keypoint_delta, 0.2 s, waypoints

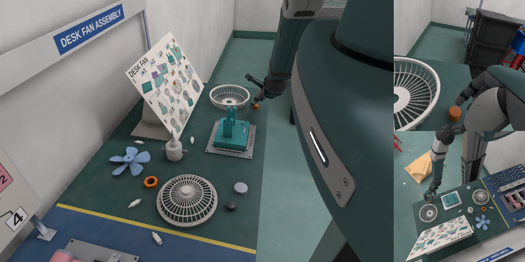R 222 564 874, -38 88 28, 61 1 79, 23, tips 15 20 125, 15 73 125, 6 44 74. Base. Camera 608, -2 63 78, 100 4 0

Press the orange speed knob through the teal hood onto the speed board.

R501500500498500497504500504t500501499i500501500m500500500 B500500500
